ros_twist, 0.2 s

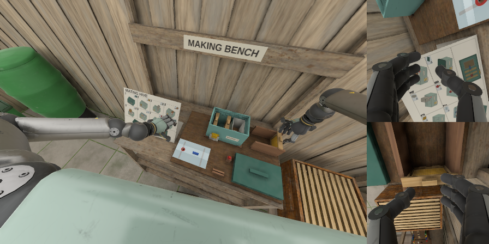R 594 -507 167, 1 -1 -100, 99 -16 1, 43, tips 0 -31 145, 23 30 147, 0 30 147, -23 30 147. L 496 172 226, 67 -31 -67, -49 49 -72, 25, tips 0 22 145, 23 -21 147, 0 -21 147, -23 -21 147. Base. Head 12 54. Camera 127 14 804, 57 12 -81, 20 -98 0

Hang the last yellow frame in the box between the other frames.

right_twist: {linear: {x: 0.013, y: -0.005, z: -0.065}, angular: {x: 0.04, y: 0.01, z: 0.00}}
right_gripper: {position: 0.044}
right_thumb: {thumb_x: 0.000, thumb_y: 0.000, thumb_z: 0.000}
right_index: {index_x: 0.000, index_y: 0.000, index_z: 0.000}
right_middle: {middle_x: 0.000, middle_y: 0.000, middle_z: 0.000}
right_ring: {ring_x: 0.000, ring_y: 0.000, ring_z: 0.000}
left_twist: {linear: {x: 0.000, y: 0.000, z: 0.000}, angular: {x: 0.00, y: 0.00, z: 0.00}}
left_gripper: {position: 0.026}
left_thumb: {thumb_x: 0.000, thumb_y: 0.000, thumb_z: 0.000}
left_index: {index_x: 0.000, index_y: 0.000, index_z: 0.000}
left_middle: {middle_x: 0.000, middle_y: 0.000, middle_z: 0.000}
left_ring: {ring_x: 0.000, ring_y: 0.000, ring_z: 0.000}
cmd_vel: {linear: {x: 0.000, y: 0.000}, angular: {z: 0.00}}
head: {pan: 0.00, tilt: 0.00}
